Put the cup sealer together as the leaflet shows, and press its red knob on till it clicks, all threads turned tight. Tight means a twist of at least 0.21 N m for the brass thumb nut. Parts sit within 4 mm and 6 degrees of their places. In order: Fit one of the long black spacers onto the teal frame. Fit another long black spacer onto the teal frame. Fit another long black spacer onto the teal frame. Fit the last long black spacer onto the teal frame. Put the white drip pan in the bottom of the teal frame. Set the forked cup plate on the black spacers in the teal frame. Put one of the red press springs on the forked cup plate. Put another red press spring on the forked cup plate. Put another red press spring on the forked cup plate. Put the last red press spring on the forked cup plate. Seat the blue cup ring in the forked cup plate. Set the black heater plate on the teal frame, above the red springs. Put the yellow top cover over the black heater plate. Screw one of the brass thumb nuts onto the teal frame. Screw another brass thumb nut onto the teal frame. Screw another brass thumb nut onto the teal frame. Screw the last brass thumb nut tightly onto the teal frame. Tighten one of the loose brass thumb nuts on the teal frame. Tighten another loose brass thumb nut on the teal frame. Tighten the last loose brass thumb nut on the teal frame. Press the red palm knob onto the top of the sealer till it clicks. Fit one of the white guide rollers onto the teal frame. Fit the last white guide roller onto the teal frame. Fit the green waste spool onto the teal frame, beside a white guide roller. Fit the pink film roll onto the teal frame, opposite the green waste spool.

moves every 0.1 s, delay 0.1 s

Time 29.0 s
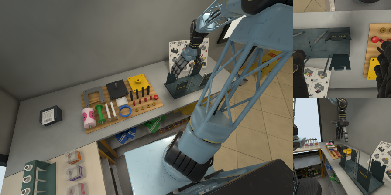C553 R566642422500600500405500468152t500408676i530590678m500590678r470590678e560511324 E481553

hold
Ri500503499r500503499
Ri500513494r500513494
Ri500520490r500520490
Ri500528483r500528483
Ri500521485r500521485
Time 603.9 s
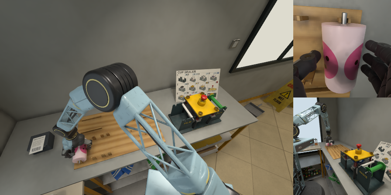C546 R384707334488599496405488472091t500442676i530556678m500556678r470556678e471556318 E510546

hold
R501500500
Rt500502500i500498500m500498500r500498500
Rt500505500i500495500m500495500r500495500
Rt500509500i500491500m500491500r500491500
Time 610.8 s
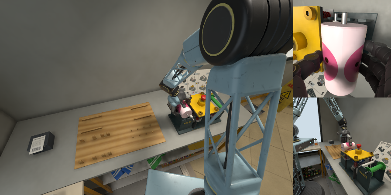C546 R559666393546588514416548474074t500450676i530548678m500548678r470548678e538516310 E510546

R499494497501499500500
R499496499
hold
hold
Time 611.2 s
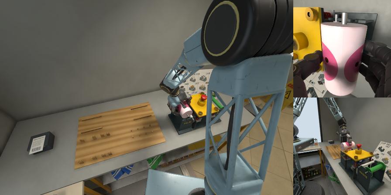C546 R558665392546588515416548474074t500450676i530548678m500548678r470548678e539516308 E510546

hold
R500500500
R500502500
R500503499
R499503499
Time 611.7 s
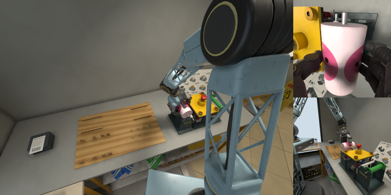C546 R559666392546588515416548474074t500450676i530548678m500548678r470548678e538516309 E510546

R499503499
R500503500
R500503499
R500503499
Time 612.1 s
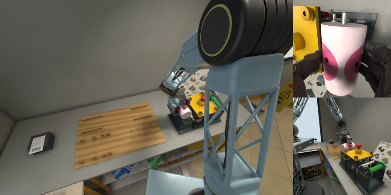C546 R559668392546588515416548474074t500450676i530548678m500548678r470548678e538517311 E510546

R499503499
R499503500
R500504500
R500504499
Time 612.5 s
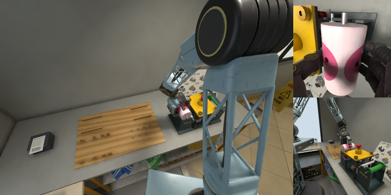C546 R558671392546588515416548474074t500450676i530548678m500548678r470548678e537518313 E510546

R500503499
R500502499
R500503500
R500504500
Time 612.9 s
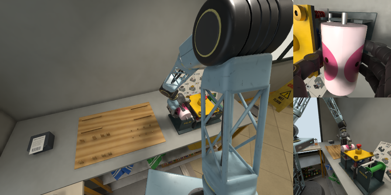C546 R559673392546588515416548474074t500450676i530548678m500548678r470548678e536519315 E510546

R499503499
R499503499
R500503499
R500504500
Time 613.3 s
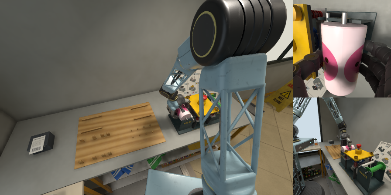C546 R558675392546588515416548474074t500450676i530548678m500548678r470548678e536520316 E510546

R500503499
R499503499
R499503499
R499503500
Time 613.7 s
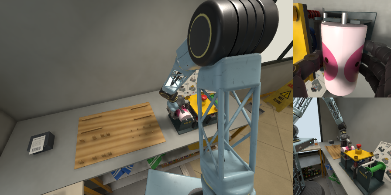C546 R559678392546588515416548474074t500450676i530548678m500548678r470548678e535522318 E510546

R500503500
R500503499
R500504499
R499503499
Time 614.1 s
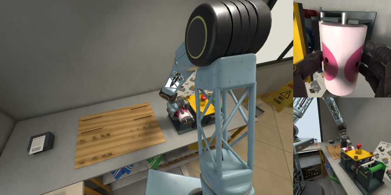C546 R559680392546588515416548474074t500450676i530548678m500548678r470548678e534523320 E510546

R499503500
R500503500
hold
hold
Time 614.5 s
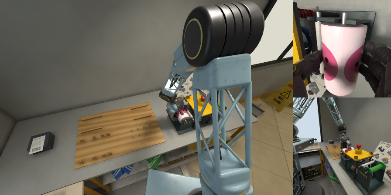C546 R559682392546588515416548474074t500450676i530548678m500548678r470548678e533524321 E510546

R499498499
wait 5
R500500500t500507500i500496500m500496500r500496500
Rt500501500i500499500m500499500r500499500
Rt500499500i500501500m500501500r500501500
Rm500501500r500501500
Rt500499500i500501500m500501500r500501500
Ri500502500m500502500r500502500
Rt500495500i500505500m500505500r500505500
Rt500492500i500507500m500507500r500507500
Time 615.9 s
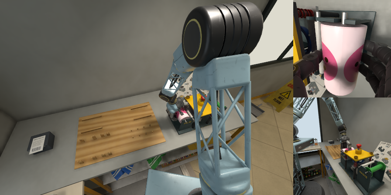C546 R558682392546588515416548474079t500448676i530550678m500550678r470550678e533524321 E510546

hold
Rt500496500
Rt500499500
hold
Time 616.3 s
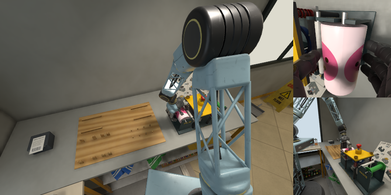C546 R558682392546588515416548474092t500441676i530556678m500556678r470556678e533524321 E510546

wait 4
R499497499
R496492498
R492484497
R488476496
R486472495
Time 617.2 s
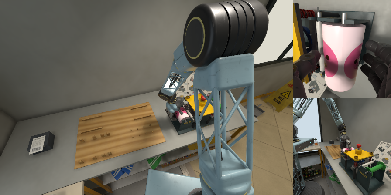C546 R556678391546588515416548474092t500441676i530556678m500556678r470556678e534521316 E510546

R486473495
R489480497
R493487499
R497493499
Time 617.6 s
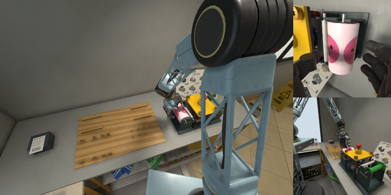C546 R551668390546588515416548474092t500441676i530556678m500556678r470556678e535517310 E510546

hold
hold
hold
hold
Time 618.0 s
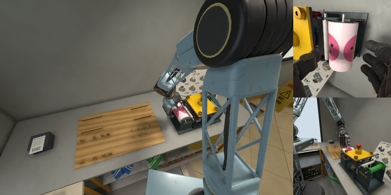C546 R550667389546588515416548474092t500441676i530556678m500556678r470556678e535516309 E510546

hold
hold
R501500500
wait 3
R500496499500500501500
R500491496499500502500
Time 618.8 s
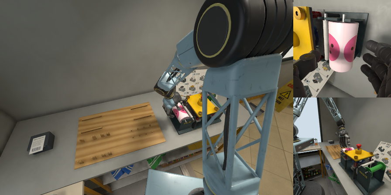C546 R551667389546588515416548474092t500441676i530556678m500556678r470556678e536516309 E510546

R501482492499500505500
R501474489498500507500
R501466487497500509500
R501462485496500510500
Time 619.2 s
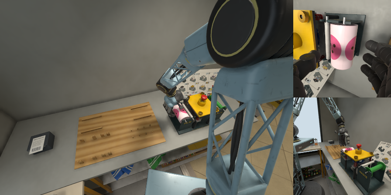C546 R551659386539591513413541473092t500441676i530556678m500556678r470556678e542511298 E510546

R501461485496501511500
R501461484496501511500
R501464486496500510500
R501468487496500509500
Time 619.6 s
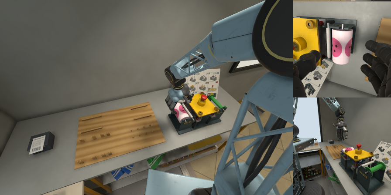C546 R551643379525596509408527471092t500441676i530556678m500556678r470556678e548505282 E510546

R501474490497500507500
R501479492498501506500
R501486495498500504500
R500491496
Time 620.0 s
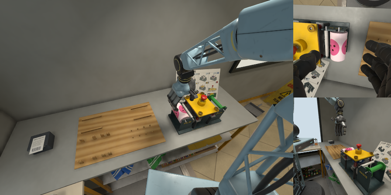C546 R551633375515599506406517471092t500441676i530556678m500556678r470556678e550504274 E510546

R500496499499500501500
hold
hold
R500501500
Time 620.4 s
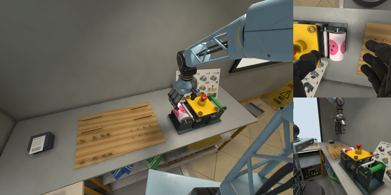C546 R551631375514599505406515470092t500441676i530556678m500556678r470556678e550504273 E510546

hold
hold
hold
hold
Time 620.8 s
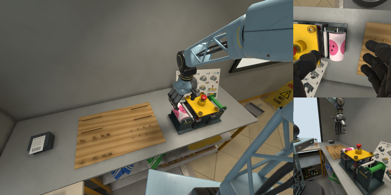C546 R551632375514599505406515470092t500441676i530556678m500556678r470556678e550504273 E510546

hold
hold
hold
hold
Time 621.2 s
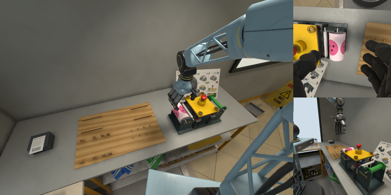C546 R551632375514599505406515470092t500441676i530556678m500556678r470556678e550504273 E510546

done
